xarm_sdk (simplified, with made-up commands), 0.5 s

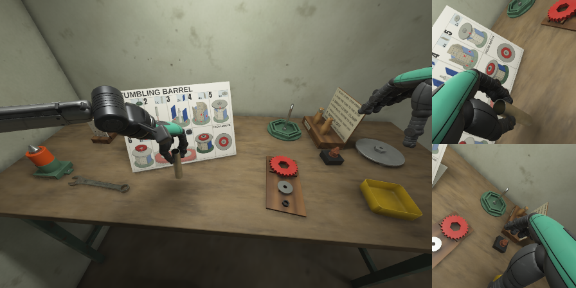R 410 -356 306, 0 0 -100, 100 0 0, 96, tips 15 -12 123, 21 106 124, 4 106 125, -13 107 122, -28 104 102. L 457 116 161, 0 0 -100, -84 54 1, 17, tips 15 -31 124, 24 -62 126, 6 -63 125, -10 -42 56, -22 -41 51. Base. Head 0 36. Camera 125 0 496, 76 0 -65, 0 -100 0
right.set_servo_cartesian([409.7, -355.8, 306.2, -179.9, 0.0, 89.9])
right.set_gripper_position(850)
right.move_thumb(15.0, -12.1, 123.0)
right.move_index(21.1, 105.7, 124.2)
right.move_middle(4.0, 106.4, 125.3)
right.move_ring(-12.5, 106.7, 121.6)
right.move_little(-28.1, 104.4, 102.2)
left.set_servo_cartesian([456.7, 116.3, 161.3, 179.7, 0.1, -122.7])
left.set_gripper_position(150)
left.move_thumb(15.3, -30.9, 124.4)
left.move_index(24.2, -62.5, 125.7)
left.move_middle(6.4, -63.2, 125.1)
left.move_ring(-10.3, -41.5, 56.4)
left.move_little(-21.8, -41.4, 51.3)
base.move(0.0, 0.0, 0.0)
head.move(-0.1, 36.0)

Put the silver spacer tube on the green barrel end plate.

right.set_servo_cartesian([409.6, -356.0, 306.4, -180.0, 0.0, 89.9])
right.move_thumb(14.9, -12.0, 123.1)
right.move_index(21.1, 105.6, 124.2)
right.move_ring(-12.6, 106.7, 121.6)
right.move_little(-28.2, 104.3, 102.2)
left.set_servo_cartesian([456.7, 116.2, 161.5, 179.7, 0.1, -122.7])
left.set_gripper_position(17)
left.move_thumb(17.1, -47.9, 119.1)
left.move_index(22.4, -52.8, 122.2)
left.move_middle(6.1, -55.9, 122.4)
left.move_ring(-10.4, -42.6, 55.9)
left.move_little(-21.2, -40.6, 51.9)
base.move(31.1, -13.1, -7.6)
